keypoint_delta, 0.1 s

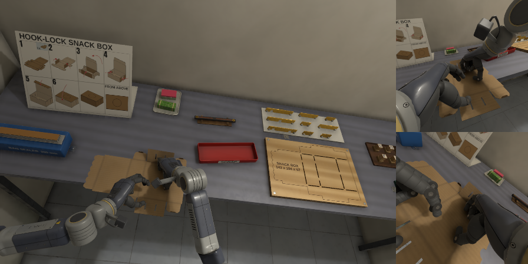R -12 886 384, -23 97 -6, -33 -2 94, 29, tips 16 17 107, 16 77 107, 6 44 74, -10 40 66, -21 39 59. L -66 840 301, 59 78 21, -6 30 -95, 50, tips 15 -15 124, 24 -79 125, 6 -79 125, -10 -40 66, -21 -39 60. Base. Camera 884, 12 82 56, 99 -15 0

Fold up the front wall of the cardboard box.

R500508500502499496499499505t499498500i500500500m500500501r500500500l501500500 L502505467496500537496484521t500500500i500500500m500500500r500500500l499500500 B500500500
